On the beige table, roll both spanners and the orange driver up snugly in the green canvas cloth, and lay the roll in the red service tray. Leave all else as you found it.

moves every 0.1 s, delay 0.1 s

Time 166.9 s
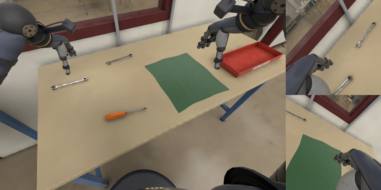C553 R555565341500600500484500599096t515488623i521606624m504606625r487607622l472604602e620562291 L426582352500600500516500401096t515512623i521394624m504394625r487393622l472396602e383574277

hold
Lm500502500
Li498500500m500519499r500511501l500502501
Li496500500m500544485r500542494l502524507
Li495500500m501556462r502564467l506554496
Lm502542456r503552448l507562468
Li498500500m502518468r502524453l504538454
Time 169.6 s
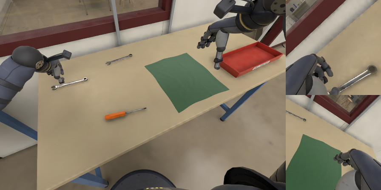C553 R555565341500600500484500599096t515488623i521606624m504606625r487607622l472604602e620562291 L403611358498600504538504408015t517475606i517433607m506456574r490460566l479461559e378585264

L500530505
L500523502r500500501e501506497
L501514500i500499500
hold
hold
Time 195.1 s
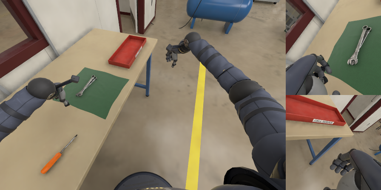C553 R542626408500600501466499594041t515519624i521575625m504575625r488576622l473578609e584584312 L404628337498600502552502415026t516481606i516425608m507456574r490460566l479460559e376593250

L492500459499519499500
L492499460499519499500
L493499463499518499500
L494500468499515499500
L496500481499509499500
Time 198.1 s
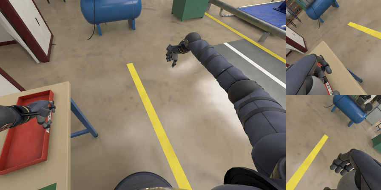C553 R543626409500600501466499594041t515519624i521575625m504575625r488576622l473578609e582584311 L400628314500600500516500401026t516481606i516425608m507456574r490460566l479460559e362567214

B559496442
B554497446
B549497454
R499499499 B542498460
B536498466
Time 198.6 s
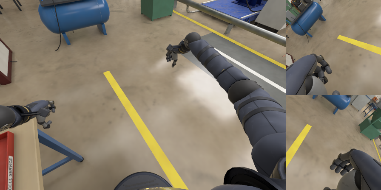C553 R542626409499600501466499594041t515519624i521575625m504575625r488576622l473578609e582584311 L400628314500600500516500401026t516481606i516425608m507456574r490460566l479460559e362567216

B528499473
L500499498 B521499480
B513499488
R498498498 L499499497
B500499501
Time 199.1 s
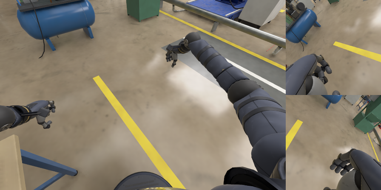C553 R542626409499600501466499594041t515519624i521575625m504575625r488576622l473578609e583584312 L400628313500600500516500401026t516481606i516425608m507456574r490460566l479460559e361566220

B498499506
B496499512
B495499518
B494499524
R499499500 L499500499 B494499530
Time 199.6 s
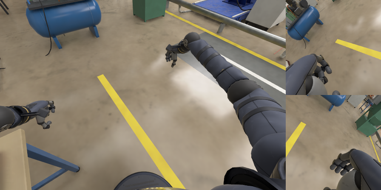C553 R542626409499600501466499594041t515519624i521575625m504575625r488576622l473578609e584584312 L400628313500600500516500401026t516481606i516425608m507456574r490460566l479460559e361566222

B492499536
B491499541
B490499546
L500499499 B490499551
R499500500 B488499557
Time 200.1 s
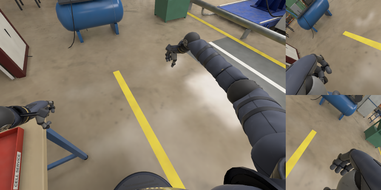C553 R542626409499600501466499594041t515519624i521575625m504575625r488576622l473578609e585584312 L399628313500600500516500401026t516481606i516425608m507456574r490460566l479460559e361566224

L500500499 B487498561
B487498565
B486498567
B485498571
B485498574
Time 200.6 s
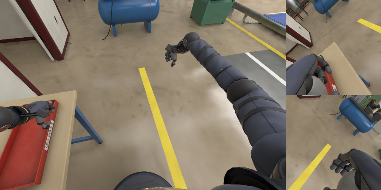C553 R541626409500600501466499594041t515519624i521575625m504575625r488576622l473578609e585584312 L399628313500600500516500401026t516481606i516425608m507456574r490460566l479460559e361565225

R500499499 B484498577
B484498580
L499499499 B483498582
R500500500 B483498583
B483498584
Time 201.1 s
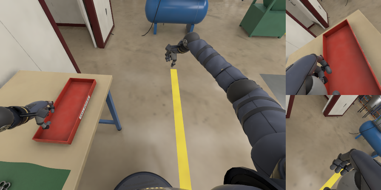C553 R541626409500600501466499594041t515519624i521575625m504575625r488576622l473578609e586584311 L399628313500600500516500401026t516481606i516425608m507456574r490460566l479460559e361565226

B483497584
B483497585
B483497583
B483497582
B483497582
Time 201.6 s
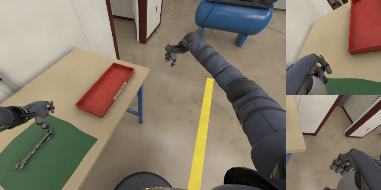C553 R541626409500600501466499594041t515519624i521575625m504575625r488576622l473578609e586584312 L399628313500600500516500401026t516481606i516425608m507456574r490460566l479460559e362565226

B483497580
B484497578
L501500500 B484497575
B485497573
B485497569
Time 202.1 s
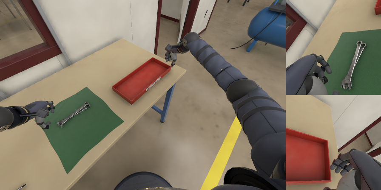C553 R541626409500600501466499594041t515519624i521575625m504575625r488576622l473578609e585584312 L399628313500600500516500401026t516481606i516425608m507456574r490460566l479460559e361565226

B486498566
B487498562
B488498558
R501500500 B489498555
B490498551
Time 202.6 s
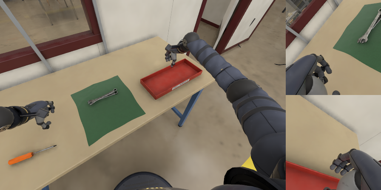C553 R541626409500600501466499594041t515519624i521575625m504575625r488576622l473578609e584584312 L399628313500600500516500401026t516481606i516425608m507456574r490460566l479460559e361565224

B491498547
R501500500 B492498543
L501500501 B494498538
B495498534
B495498529
